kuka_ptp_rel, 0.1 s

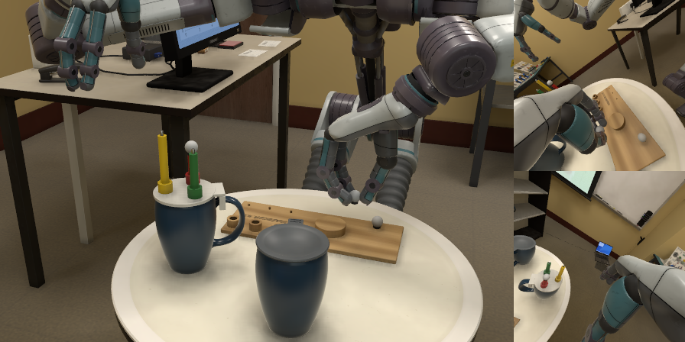R joints 99 58 -36 130 -117 103 -126, 646 -253 280, 0 0 -100, 100 0 0, 119, tips 21 -13 152, 30 130 154, 6 130 155. L joints 133 61 -104 127 105 -48 -30, 558 115 102, 1 0 -100, -3 100 0, 8, tips 22 -42 153, 34 -71 154, 9 -70 154. Torso joints 279. Camera 1345 269 474, -85 -35 -40, -38 93 1

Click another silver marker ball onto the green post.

L: PTP_REL {A1 -0.06, A2 -2.74, A3 1.82, A4 -2.74, A5 3.24, A6 -2.60, A7 -3.94}
L: GRIP(0.0)
